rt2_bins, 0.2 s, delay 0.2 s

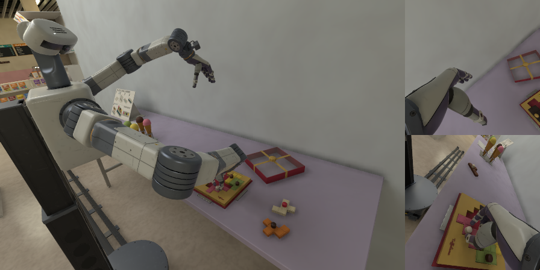R 445 -347 43, 0 0 -100, 7 100 0, 13, tips 15 27 124, 15 67 126, 7 45 65, -10 40 59, -22 41 53. L 608 -122 444, 0 0 -100, -100 0 0, 96, tips 15 12 123, 21 -106 124, 4 -106 125, -13 -107 122, -28 -104 102. Base. Camera 16 -871 622, 53 73 -43, 77 -63 -11

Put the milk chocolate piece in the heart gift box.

0 127 128 147 128 128 128 220 128 128 128 128 128 128 128 128 128 128 128 129 128 128 130 128 128 128 128 128 128 0 128 128 128 128 128 128 128 128 128 128 128 128 128 128 128 128 128 128
